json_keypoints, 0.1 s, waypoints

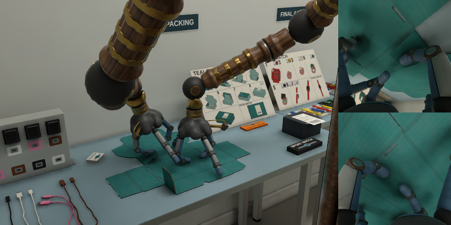R 616 -52 3, -2 1 -100, -1 100 1, 41, tips 0 -30 162, 146 0 157, 0 31 163, -146 0 157. L 723 47 36, 0 -34 -94, 0 94 -34, 39, tips 0 29 163, 146 0 158, 0 -29 163, -146 0 157. Base. Camera -293 558 590, 82 -46 -34, -50 -87 -4
{"right": {"points": [618.6, -53.6, 122.9, 616.6, -83.0, 2.7, 616.0, -22.0, 3.2], "thumb": [0.0, -29.9, 162.4], "index": [146.1, -0.3, 156.9], "middle": [0.0, 30.7, 162.8], "ring": [-146.2, 0.2, 157.4]}, "left": {"points": [723.6, 87.4, 149.0, 723.2, 74.5, 26.1, 723.3, 19.1, 46.0], "thumb": [0.0, 29.1, 163.3], "index": [145.9, 0.0, 157.6], "middle": [0.0, -29.4, 162.8], "ring": [-145.9, 0.0, 157.3]}, "base": [0.0, 0.0, 0.000]}

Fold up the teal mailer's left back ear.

{"right": {"points": [616.6, -55.2, 110.3, 614.6, -96.2, -9.7, 613.3, -14.1, -9.7], "thumb": [0.0, -36.2, 167.6], "index": [147.0, -0.3, 156.1], "middle": [-3.9, 45.4, 172.8], "ring": [-145.3, 0.2, 158.1]}, "left": {"points": [724.2, 85.1, 140.2, 724.4, 71.3, 17.2, 724.6, 14.7, 38.4], "thumb": [0.0, 30.8, 164.6], "index": [146.4, 0.0, 157.2], "middle": [0.0, -29.6, 163.0], "ring": [-146.0, 0.0, 157.3]}, "base": [0.1, 0.0, 0.000]}
